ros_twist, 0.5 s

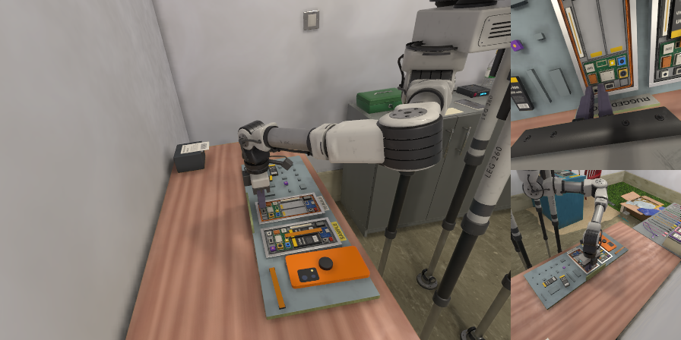R 708 13 36, 0 0 -100, 0 100 0, 9. Base. Camera 750 642 544, -5 -85 -53, -99 12 -11

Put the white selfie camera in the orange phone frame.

twist: {linear: {x: 0.000, y: 0.000, z: -0.008}, angular: {x: 0.00, y: 0.00, z: 0.00}}
gripper: {position: 0.024}
cmd_vel: {linear: {x: 0.000, y: 0.000}, angular: {z: 0.000}}
